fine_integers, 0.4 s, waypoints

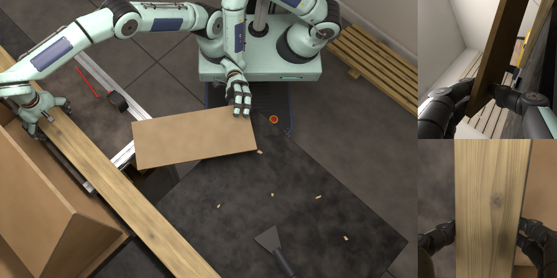R 473 -746 973, 0 0 -100, 71 -71 0, 88, tips 0 -57 177, 15 53 178, -15 53 178. L 466 -112 1011, 92 2 38, 37 -31 -87, 3, tips 0 10 175, 15 -11 178, -15 -19 181. Camera 961 -200 2164, -34 -1 -94, 0 100 -1
47346,-74592,97298,29004,12037,27,8843,0,-5750,17671,1517,5346,17798,-1517,5341,17797,46637,-11241,101109,-11052,7702,-16247,306,0,1037,17452,1517,-1128,17819,-1517,-1910,18056

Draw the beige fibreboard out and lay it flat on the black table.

47257,-74434,97230,29023,12048,20,7391,0,-2612,17195,1517,2557,17383,-1517,2551,17384,45580,-7558,102466,-11240,6723,-15337,0,0,-1218,16394,1517,1028,16662,-1517,1682,16156
